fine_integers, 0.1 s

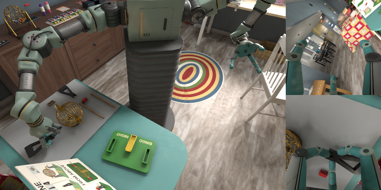R 482 -554 848, 0 0 -100, 56 -83 0, 24, tips 0 -18 129, 20 8 131, -19 8 131. L 322 441 1101, 97 -24 -7, -25 -88 -41, 142, tips 0 82 147, 71 -41 147, -71 -41 147. Base. Camera 912 -166 1591, -66 9 -74, 12 99 1
48191,-55434,84783,-29997,-9220,53,2366,0,-1779,12898,1964,794,13107,-1910,752,13120,32183,44073,110140,-20907,7240,-20505,14210,0,8202,14656,7108,-4108,14652,-7109,-4106,14653,0,0,0

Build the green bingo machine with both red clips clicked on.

48753,-53151,87137,-29771,-8446,-763,783,0,-1558,12797,793,428,12422,-795,483,12445,32173,44071,110149,-20893,7238,-20517,14210,0,8202,14656,7109,-4108,14652,-7110,-4106,14652,3,6,3
